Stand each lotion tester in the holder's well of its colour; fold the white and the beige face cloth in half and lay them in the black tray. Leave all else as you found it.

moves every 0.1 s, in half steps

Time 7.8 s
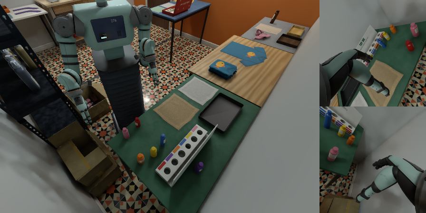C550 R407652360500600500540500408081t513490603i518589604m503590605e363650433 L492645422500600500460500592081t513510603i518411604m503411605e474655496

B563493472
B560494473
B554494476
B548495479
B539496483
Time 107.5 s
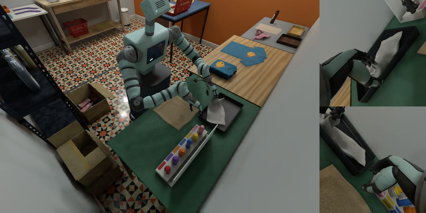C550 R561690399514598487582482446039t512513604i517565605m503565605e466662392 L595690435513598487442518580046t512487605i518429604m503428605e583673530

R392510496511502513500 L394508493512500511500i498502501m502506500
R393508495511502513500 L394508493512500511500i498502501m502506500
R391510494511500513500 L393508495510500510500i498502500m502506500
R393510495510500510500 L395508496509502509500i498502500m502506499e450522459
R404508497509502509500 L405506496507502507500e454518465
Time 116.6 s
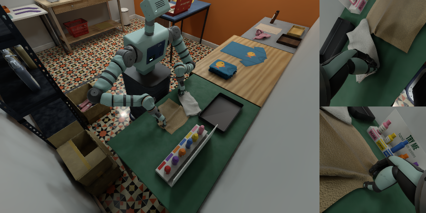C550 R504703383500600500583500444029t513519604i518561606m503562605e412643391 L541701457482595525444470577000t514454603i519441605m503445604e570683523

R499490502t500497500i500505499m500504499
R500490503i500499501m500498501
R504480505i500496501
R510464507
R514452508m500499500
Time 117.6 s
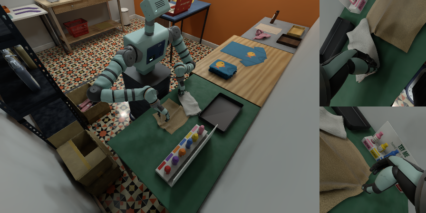C550 R508688385500600500583500444040t513513604i518566605m503566605e415636387 L541701457482595525444469577000t514454603i519442605m503445604e570683523

R500496503
hold
hold
R504496505 L501494508
R509498511500498500500 L505488513e522484504
R522498521500494500500 L513480519e540470506
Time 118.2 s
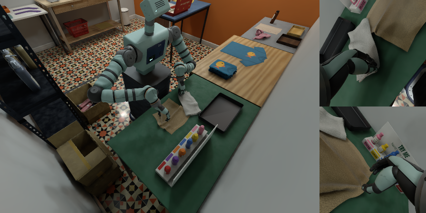C550 R509688386500600500583500445040t513513604i518566605m503566605e416637387 L541700458482595525444469577000t514454603i519442605m503445604e573681523

R535498530500490500500 L519476526498500499500e548462512
R547500541499486502500 L521476530e549460518
R558500549500480500500 L523478529498500499500e541468522
R565500554500476500500 L526482529498500499500
R566500555500472500500 L527486527498500499500
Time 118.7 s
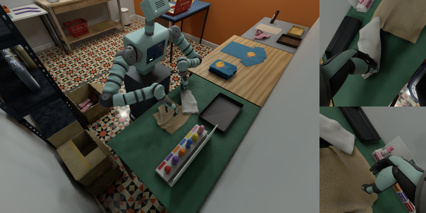C550 R521689396500600500590501456040t513513604i518566605m503566605e431647385 L547695464483596523444471578000t514454603i519441605m503446604e584673529

R567498558500470500500 L530490527498500499500
R567500558501470498500 L532494528497500498500
R565500557500472497500 L532498528
R565500557498472499500 L531500525498500499500e496510544
R566500555500472500500 L533502523500500497500
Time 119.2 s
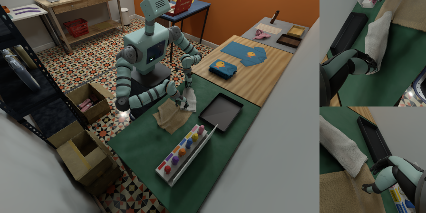C550 R542690412499600499599500485040t513513604i518566605m503566605e452655386 L557694472484597521443474578000t514454603i519441605m503446604e585673541

R565500554501476498500 L534502522500500497500
R555500547501480498500 L529502518498500499500
R545498540500484500500 L520502517498500499500
R531498529501490498500 L510500510
R519498518
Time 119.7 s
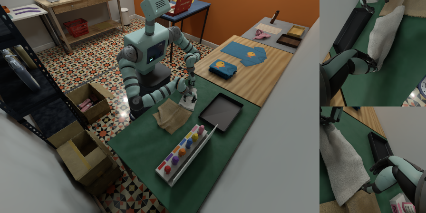C550 R556691424499600500600501503040t513513604i518566605m503566605e468657389 L564696476486597520443476578000t514454603i519441605m503446604e585673549

R509498509498498499500
L497496500
hold
hold
R497496500
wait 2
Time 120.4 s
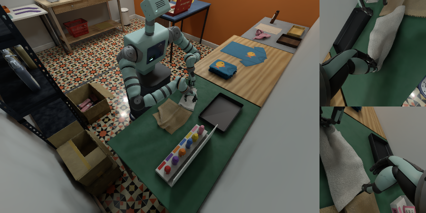C550 R558691425500600499600500504040t513513604i518566605m503566605e469657390 L564695476486597520443475578000t514454603i519441605m503446604e585673549

R497496498 L497498500
hold
hold
R494498505500504500500 L498496499
R489498509500508500500
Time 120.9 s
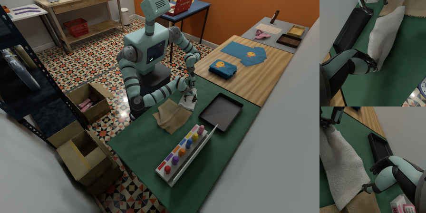C550 R557691425500600500600500502040t513513604i518566605m503566605e469657390 L564696476486597520443475578000t514454603i519441605m503446604e585673549

R482498512501516498500
R476498513500522500500
R474498516500528500500
R473498517500534500500
R471500516500536500500
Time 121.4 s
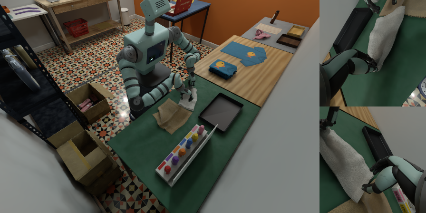C550 R550691429500600500597500476040t513513604i518566605m503566605e468660391 L563695476486597520443475578000t514454603i519441605m503446604e585673549

R471504516500534500500
R470512518500528500500
R471524516500520500500
R482540512500510500500
R492550504
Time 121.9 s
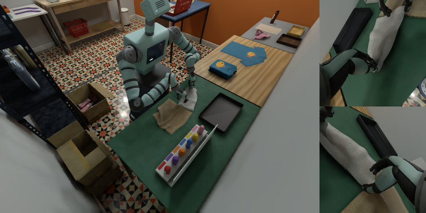C550 R544699432500600500591500458040t513513604i518566605m503566605e466667395 L563695476486597520443475578000t514454603i519441605m503446604e585673549

R496544502
R497532500
R499522502
R499514502
hold
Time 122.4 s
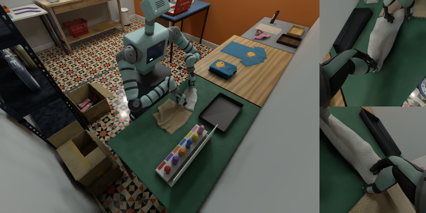C550 R544705432501600500591499458039t513513604i518565605m503565605e463670397 L563695476486597520443476578000t514454603i519441605m503446604e585673549

R497508500500500503500t500502500i500498500m500498500 L499498502
Rt500505500i500496500m500496500
Ri500496500
Rt500504500i500496500
Rt500504500i500496500m500496501
